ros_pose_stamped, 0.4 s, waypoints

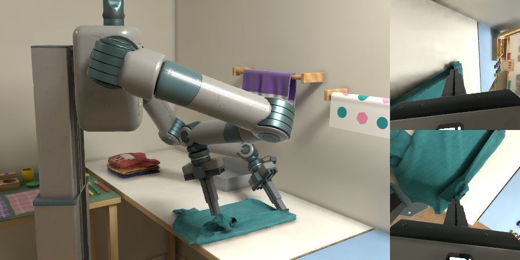R 363 -24 94, 26 -15 -95, 82 -48 31, 2. L 630 143 29, 37 -65 -67, 33 -58 75, 2. Base. Camera 192 -1339 631, 8 98 -20, 100 -8 1
right_pose: {position: {x: 0.3628, y: -0.0242, z: 0.0937}, orientation: {x: 0.858, y: 0.490, z: 0.078, w: 0.134}}
right_gripper: {position: 0.0023}
left_pose: {position: {x: 0.6298, y: 0.1429, z: 0.0293}, orientation: {x: 0.882, y: 0.234, z: 0.108, w: 0.395}}
left_gripper: {position: 0.0024}
base: {forward: 0.0000, left: 0.0000, turn_left: 0.000}

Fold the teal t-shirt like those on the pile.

right_pose: {position: {x: 0.3417, y: 0.0106, z: 0.0714}, orientation: {x: 0.830, y: 0.503, z: 0.126, w: 0.206}}
right_gripper: {position: 0.0054}
left_pose: {position: {x: 0.6277, y: 0.1466, z: 0.0283}, orientation: {x: 0.882, y: 0.233, z: 0.108, w: 0.395}}
left_gripper: {position: 0.0000}
base: {forward: 0.0000, left: 0.0001, turn_left: 0.000}
